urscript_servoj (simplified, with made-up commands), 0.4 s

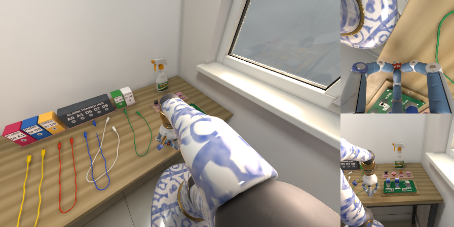R joints 21 -22 27 136 11 63 -21, 286 55 895, 1 1 -100, 94 35 1, 8, tips 0 -17 132, 14 9 133, -2 1 130. Torso joints 373. Camera 17 129 1398, 66 -19 -73, -27 -96 0
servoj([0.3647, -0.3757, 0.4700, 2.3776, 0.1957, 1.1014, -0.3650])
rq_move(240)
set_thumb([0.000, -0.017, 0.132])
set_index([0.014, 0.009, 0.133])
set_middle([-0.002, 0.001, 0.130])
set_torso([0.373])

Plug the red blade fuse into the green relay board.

servoj([0.3574, -0.3795, 0.4610, 2.3674, 0.1927, 1.1168, -0.3892])
rq_move(255)
set_thumb([0.000, -0.014, 0.130])
set_index([0.010, 0.003, 0.129])
set_middle([-0.002, 0.001, 0.129])
